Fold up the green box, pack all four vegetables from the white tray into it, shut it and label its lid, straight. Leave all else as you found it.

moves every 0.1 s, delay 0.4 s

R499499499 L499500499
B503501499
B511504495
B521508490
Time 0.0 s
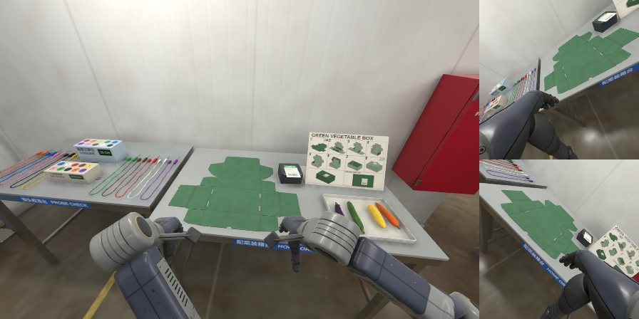C532 R535622326500600500493500600096t515488623i521606624m504606625r487607622l472604602e602608275 L454617323500600500507500400096t515512623i521394624m504394625r487393622l472396602e498613258 E496532

L498501502 B531512486
B540515482
B548517479
B553519477
B555520476
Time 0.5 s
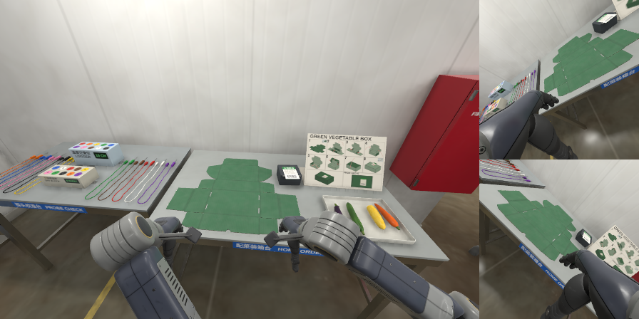C532 R535622327500600500494500600096t515488623i521606624m504606625r487607622l472604602e601608276 L454617324500600500507500400096t515512623i521394624m504394625r487393622l472396602e497614258 E496532

B555520475
B554519475
B551518477
B546517480
B539515483
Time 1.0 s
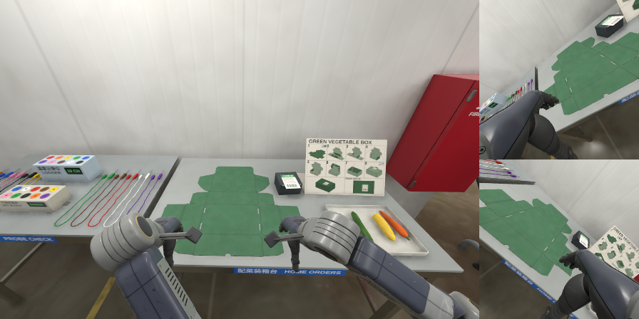C532 R535622327500600500494500600096t515488623i521606624m504606625r487607622l472604602e602608273 L454618323500600500507500400096t515512623i521394624m504394625r487393622l472396602e499613255 E496532

B530511486
B520507491
B509503496
hold
hold
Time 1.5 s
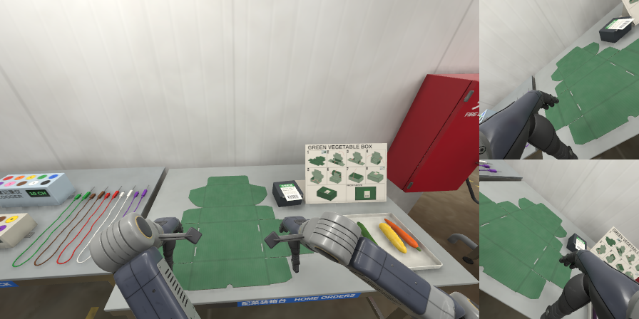C532 R535622326500600500493500600096t515488623i521606624m504606625r487607622l472604602e603608273 L455618322500600499507499400096t515512623i521394624m504394625r487393622l472396602e499613255 E496532

hold
hold
hold
hold
hold
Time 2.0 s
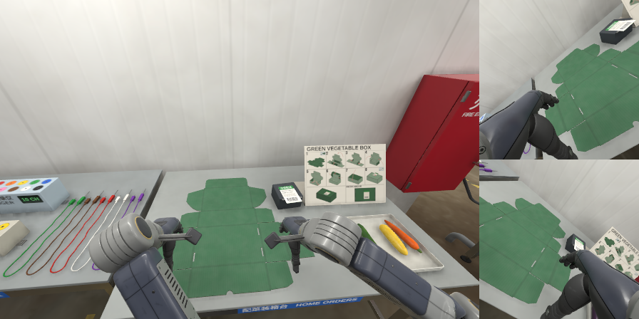C532 R535622326500600500494500600096t515488623i521606624m504606625r487607622l472604602e601608276 L454617323500600500507500400096t515512623i521394624m504394625r487393622l472396602e498614258 E496532

hold
E501504
E506523
E512548
E516567
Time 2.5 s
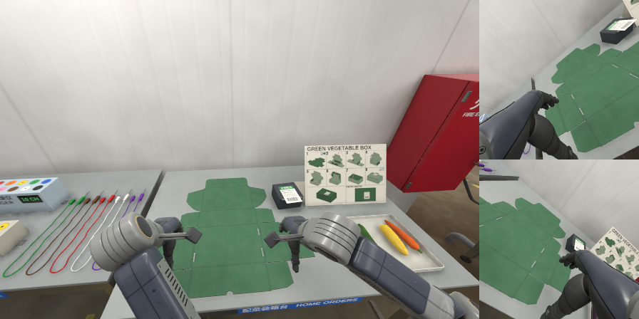C532 R535622326500600500493500600096t515488623i521606624m504606625r487607622l472604602e602608275 L454617323500600500507500400096t515512623i521394624m504394625r487393622l472396602e498613258 E496532

E516565
E511544
hold
hold
hold
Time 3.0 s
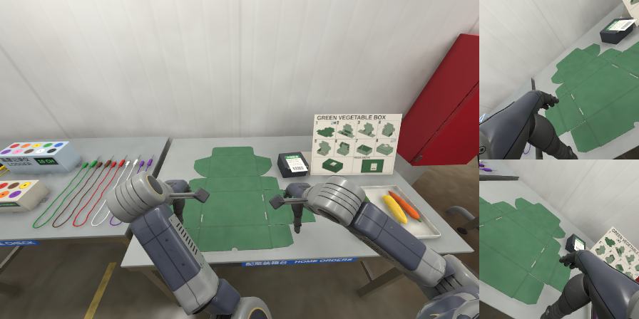C543 R540618326500600500498500600096t515488623i521606624m504606625r487607622l472604602e604604272 L459613327500600500502500400096t515512623i521394624m504394625r487393622l472396602e499609260 E498543

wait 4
Li499500500m500508500r500502501
Li497500500m500530494r500525500l501510505
Li495500500m501553474r501555484l504540505
Li495500500m502550454r502559458l507562483
Lm502529458r502537446l506551456
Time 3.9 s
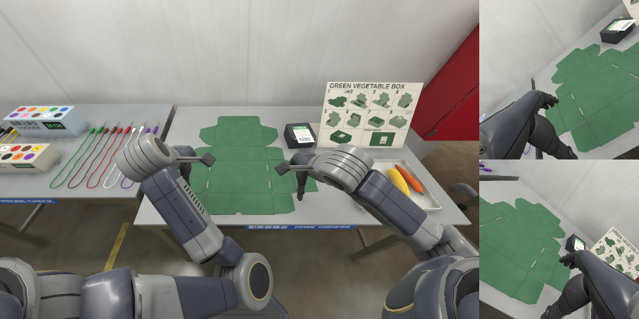C550 R543615327500600500501500600096t515488623i521606624m504606625r487607622l472604602e605601270 L462611329500600500499500400096t515512623i521394624m504394625r487393622l472396602e500607261 E500550

Lm501509476r501511463l503523457
Ll500501477
Lm500500498l500499494
Lr501500499l501500498
Ll501500498
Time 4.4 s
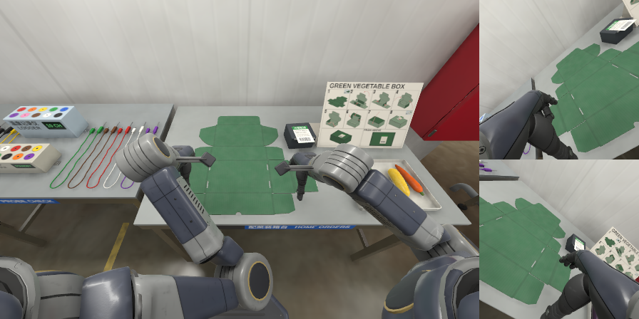C550 R543615327500600500501500600096t515488623i521606624m504606625r487607622l472604602e605601270 L462611329500600500499500400072t515512623i515395624m506455582r489459582l478459586e500607261 E500550

L499499501r500500499
L499497503502501501500l500500498
L500493506503503502500
L501490509504504502500e496502508
L501488513505504503500e493503510
L502486515506505504500e493503510
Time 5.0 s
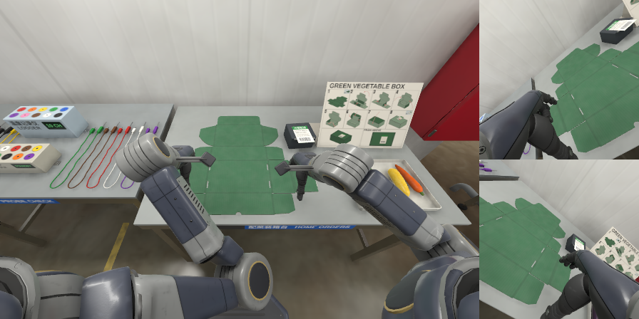C550 R543615327500600500501500600096t515488623i521606624m504606625r487607622l472604602e605601270 L462611330500600500499500400072t515512623i515395624m506457575r490460566l479461561e500607261 E500550

L503483517508507505500e491502512
L504480519509508506500e490503514
L504478521509509508500e488503516
L505476522509509509500e486503517
L507476522510510510500e485504516
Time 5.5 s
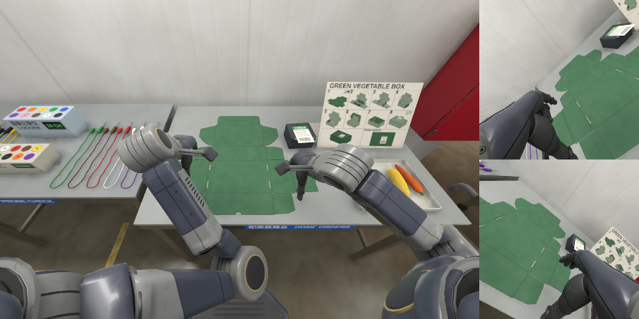C550 R543615327500600500501500600096t515488623i521606624m504606625r487607622l472604602e605601270 L463605336495600508491508401072t515512623i515395624m506457575r490460566l479461560e498607265 E500550

L508476521510511511500e483505517
L509476521509512513500e480505519
L511478521509512514500e478504518
L512481520508513516500e477504517
L513485519507513517500e475504517
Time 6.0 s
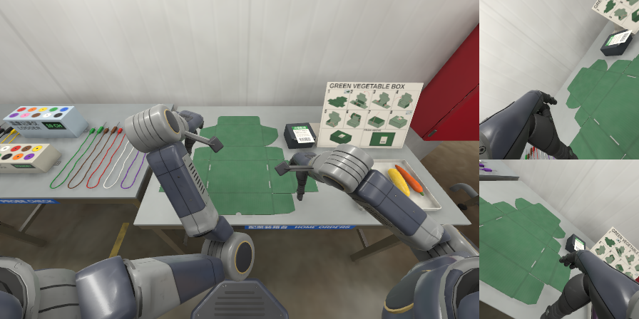C550 R543615327500600500501500600096t515488623i521606624m504606625r487607622l472604602e605601270 L466593349482595527472521406072t515512623i515395624m506457575r490460566l479461560e492609274 E500550

L514489518506513518500e473504516
L514495517505513519500e471504514
L513502516503513520500e470504513
L512509515501513520500e469504512
L511514514499513519500e468502511
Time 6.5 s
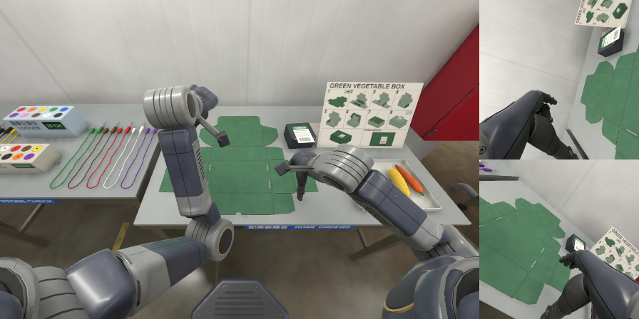C550 R543615326500600500501500600096t515488623i521606624m504606625r487607622l472604602e605601270 L472582360467583545447523418072t515512623i515395624m506457575r490460566l479461560e480611284 E500550

L509518514498512517500e467500511
L507521514497511514500e465498511
L504523515496510509500e463495512
L499521516495507504500e460490514
L492520516493504498500e457485515
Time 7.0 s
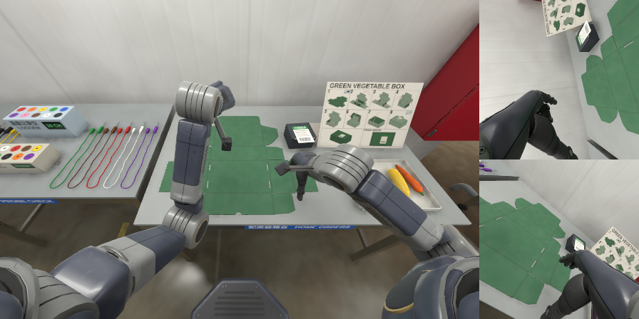C550 R543615326500600500501500600096t515488623i521606624m504606625r487607622l472604602e605601270 L479583371451563560422499437072t515512623i515395624m506457575r490460566l479461560e463613292 E500550

L485518515491501493500e455480513
L479516512490497489500e454477510
L472515509489494488500e454476507
L466516506488492488500e455476503
L462516504488490488500e457476498
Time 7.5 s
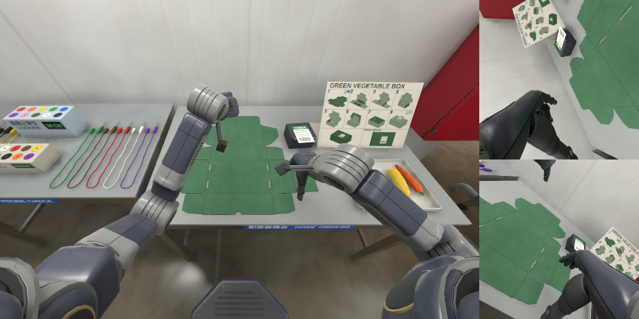C550 R543615326500600500501500600096t515488623i521606624m504606625r487607622l472604602e605601270 L481595381451561562415482450072t515512623i515395624m506457575r490460566l479462560e442608299 E500550

L460516501488488488500e459476494
L458516497488486489500e463477492
L457515495488486490500e467479490
L458513494490486490500e470481488
L460511493491486491500e474482488
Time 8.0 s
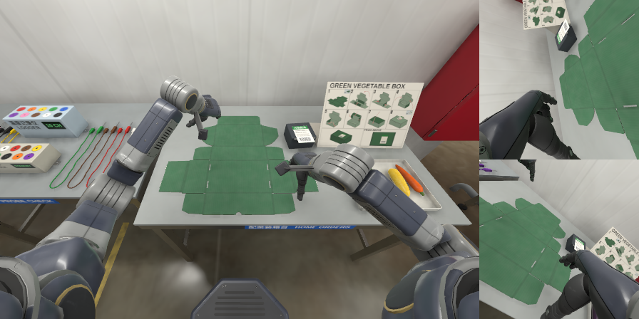C550 R543615326500600500501500600096t515488623i521606624m504606625r487607622l472604602e605601270 L465605385459582541419488443072t515512623i515395624m506457575r490460566l479462560e418595302 E500550

L464509492492486492500e478483489
L469507492493487493500e482485490
L473506493495489495500e486489491
L479504494496492496500e490492492
L485503495497494497500e493493495
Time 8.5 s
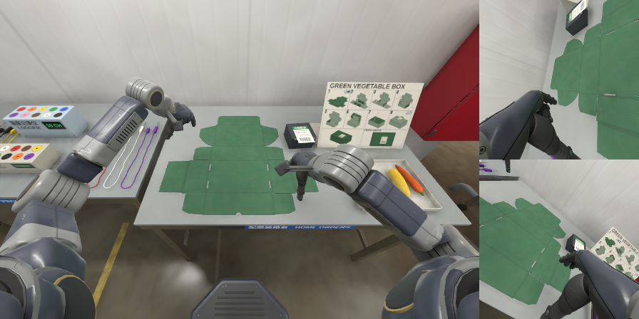C550 R543615326500600500501500600096t515488623i521606624m504606625r487607622l472604602e605601270 L443614382469594512434488425072t515512623i515395624m506457575r490460566l479462560e400584296 E500550

L491501496498496498500
L496500498
hold
hold
hold
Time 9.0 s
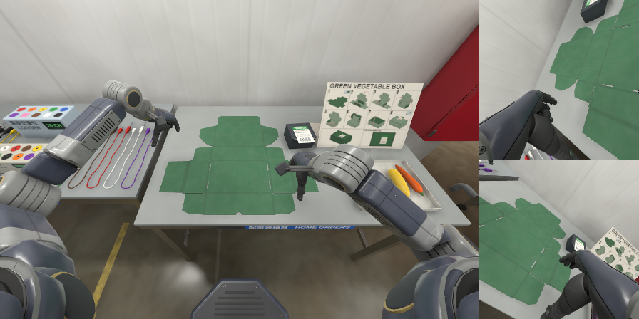C550 R543615326500600500501500600096t515488623i521606624m504606625r487607622l472604602e606601270 L429618379477597498448486415072t515512623i515395624m506457575r490460566l479462560e392578291 E500550

hold
hold
L501499498
hold
L500499498
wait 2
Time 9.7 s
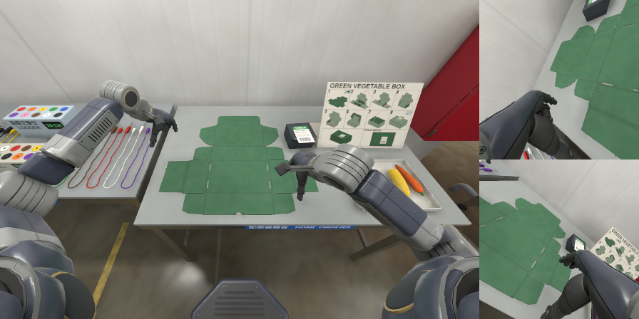C550 R543615326500600500501500600096t515488623i521606624m504606625r487607622l472604602e606601270 L428618379478598497449486415072t515512623i515395624m506457575r490460566l479462560e392578290 E500550

hold
R502500520499496498500
R504501540499492497500
R505501548499490497500e499484520
R505501548499489496500e498482522
R505500547499489496500e495482523
R505500547499490497500e492483523
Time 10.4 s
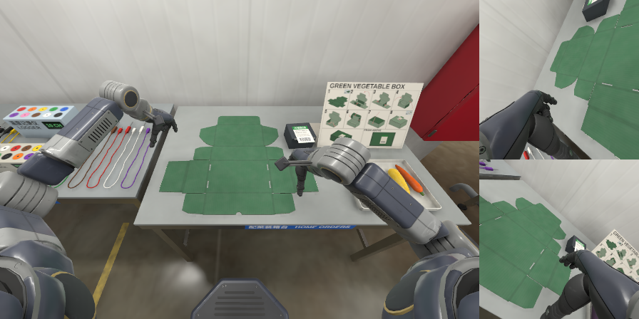C550 R544615333502600499497501600096t515488623i521606624m504606625r487607622l472604602e605600272 L428618378478598497449486415072t515512623i515395624m506457575r490460566l479462560e391578291 E500550

R505500547499490497500e490483524
R505500547499490496500e487484525
R505500548500490496500e484483526
R505500548500490497500e481483526
R505500547499490497500e477482527
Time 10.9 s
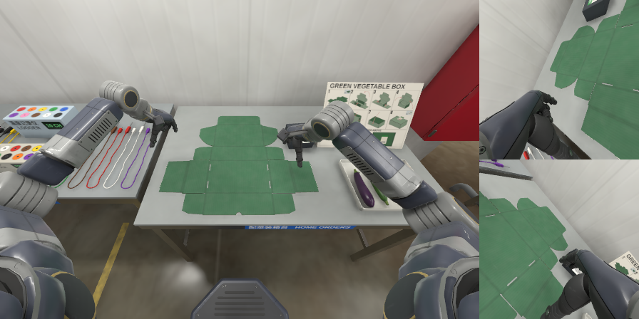C550 R547617359510599496478506597096t515488623i521606624m504606625r487607622l472604602e604591284 L428618378478598497449486415072t515512623i515395624m506457575r490460566l479462560e391578290 E500550

R505500547499490496500e473481527
R504500546500490496500e468481527
R504500543500490497500e464481525
R503500528500494498500
R501499510501498499500
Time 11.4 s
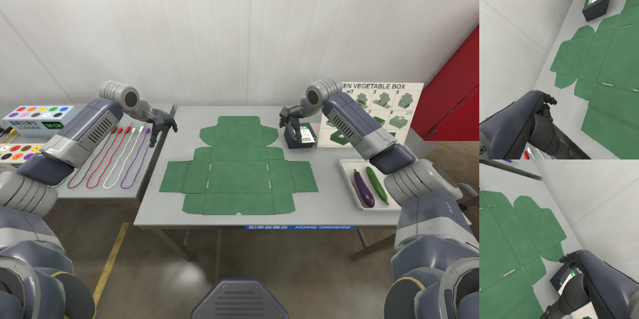C550 R550617385517598495461512591096t515488623i521606624m504606625r487607622l472604602e595581298 L428618378478597497449486415072t515512623i515395624m506457575r490460566l479462560e391578290 E500550

hold
hold
hold
hold
hold
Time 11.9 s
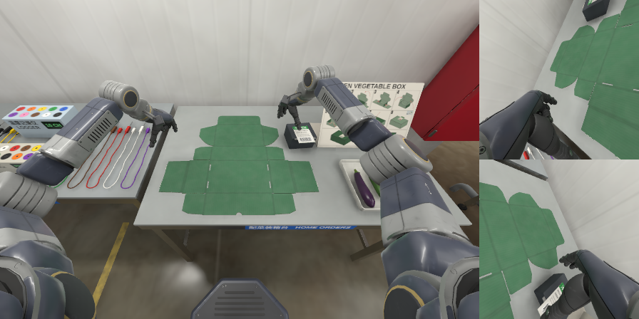C550 R552617400522598496452514586096t515488623i521606624m504606625r487607622l472604602e581573308 L428618378478598497449486415072t515512623i515395624m506457575r490460566l479462560e391578289 E500550

R500499497
R500499497
hold
hold
hold
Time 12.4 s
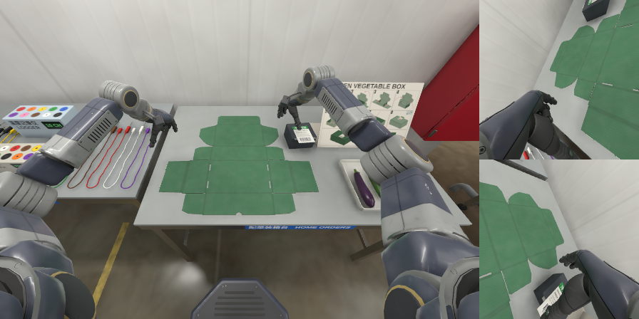C550 R552617400522598496452514586096t515488623i521606624m504606625r487607622l472604602e582574308 L428618378478598497449486415072t515512623i515395624m506457575r490460566l479462560e391578290 E500550

hold
R501503499e498504501 L501503499e501504501
R501511499e498512501 L501511498e501511501
R500519498e498519501 L500519499e501519501
R500524499e497523501 L500523500e502523501
R500526499e497524501 L500525499e502525501
R500523499e498523501 L500523499e501523501
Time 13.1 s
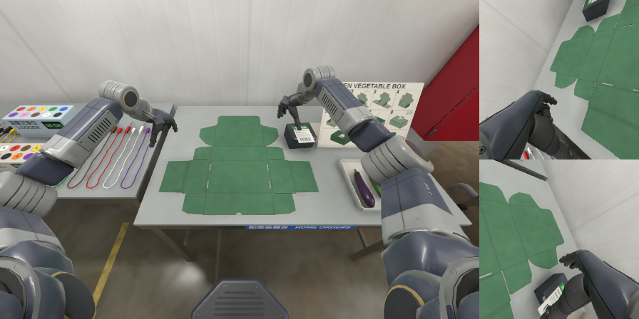C550 R552617400522598497452514586096t515488623i521606624m504606625r487607622l472604602e582574308 L428618378478598497449486415072t515512623i515395624m506457575r490460566l479462560e391578290 E500550

R500518498e498520501 L501518499e501520502
R501510498e498514501 L501510499e501514502
hold
hold
hold
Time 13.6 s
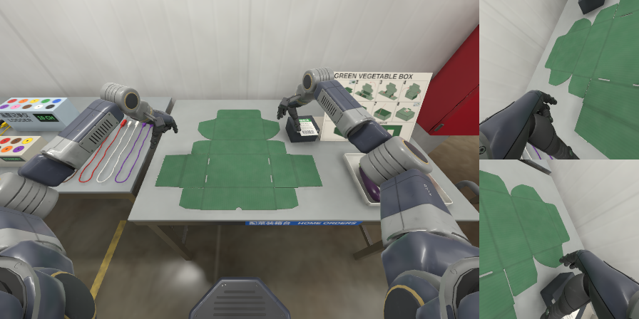C550 R552619400522598496452514586096t515488623i521606624m504606625r487607622l472604602e582574308 L428619378478598497449486415072t515512623i515395624m506457575r490460566l479462560e391579289 E500550

hold
hold
L500500499
hold
hold
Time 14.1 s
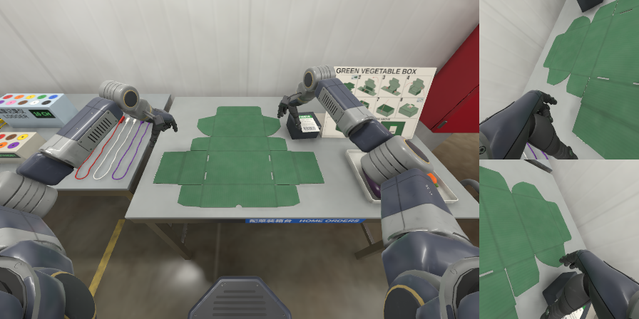C550 R552617400522598497452514586096t515488623i521606624m504606625r487607622l472604602e582574308 L428618378478598497449486415072t515512623i515395624m506457575r490460566l479462560e391578290 E500550

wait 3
R500513498 L500513498
R500528498 L500527498
R501534499 L500533498
R501532499 L500533498
R500531498 L500531497e503514496
R500529497 L500528497501500500500e503511497
R501523496 L501522497
